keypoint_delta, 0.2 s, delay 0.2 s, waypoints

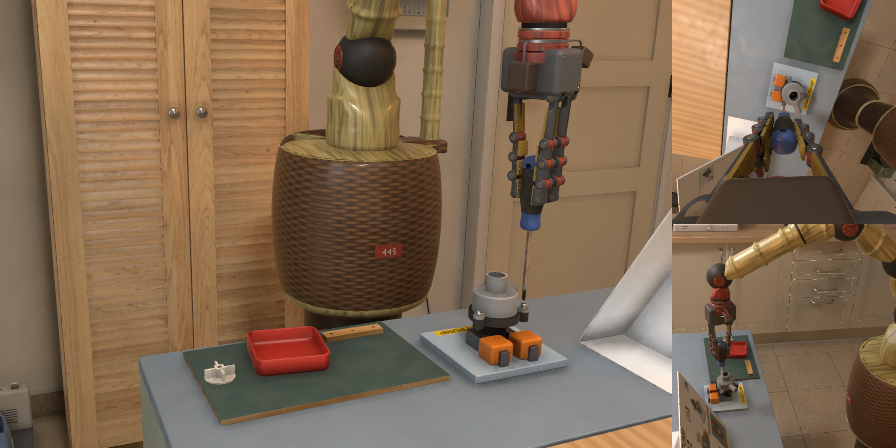R 266 196 964, 2 100 2, -62 0 78, 30. Base. Camera 445, 0 26 97, 100 -2 0

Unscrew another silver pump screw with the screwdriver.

R499503506468500494535500496 B501499500
